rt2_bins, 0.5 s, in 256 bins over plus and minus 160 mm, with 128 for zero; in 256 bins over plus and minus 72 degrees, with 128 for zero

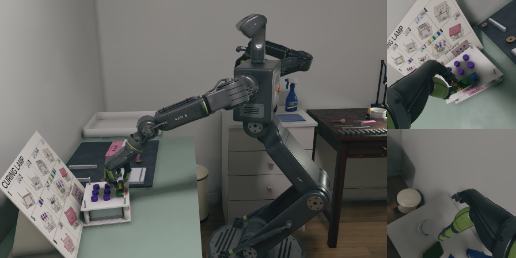R 219 -564 259, 2 -1 -100, 74 -67 2, 96, tips 15 -12 123, 21 106 124, 4 106 125, -13 107 122, -28 104 102. L 338 724 109, 1 0 -100, -87 -49 0, 5, tips 15 -33 125, 24 -54 125, 6 -54 125, -10 -43 56, -22 -41 51. Base. Camera -276 1686 661, 32 -89 -31, -94 -33 -2

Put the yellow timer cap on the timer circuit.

0 128 128 128 128 128 128 0 128 128 128 128 128 128 128 128 128 128 128 128 128 128 128 128 127 123 128 128 128 255 128 128 128 128 128 128 128 128 128 128 128 128 128 128 128 128 128 128
